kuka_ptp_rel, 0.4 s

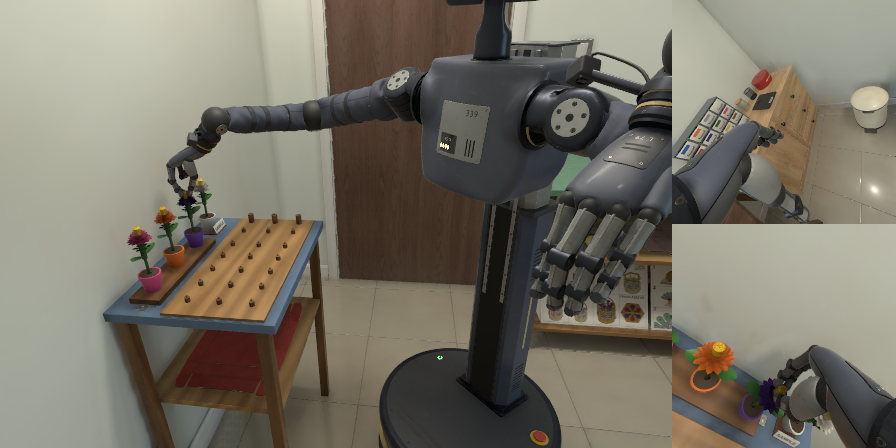R joints 48 68 -41 86 44 -72 55, 584 -549 184, 6 -2 -100, 75 -66 6, 6, tips 14 35 123, 23 54 125, 6 58 124, -11 43 56, -22 42 51. L joints 18 74 23 117 78 -100 20, 420 443 360, 0 0 -100, -100 0 0, 96, tips 15 12 123, 21 -106 124, 4 -106 125, -13 -107 122, -28 -104 102. Torso joints 674. Base. Camera 803 623 588, -46 -78 -43, -85 53 -5

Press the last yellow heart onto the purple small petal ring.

R: PTP_REL {A1 1.15, A2 0.44, A3 0.54, A4 0.94, A5 0.52, A6 -1.78, A7 -0.51}
R: GRIP(0.0)
L: PTP_REL {A1 -0.54, A2 -0.68, A3 1.24, A4 0.04, A5 -0.23, A6 -0.70, A7 -0.47}
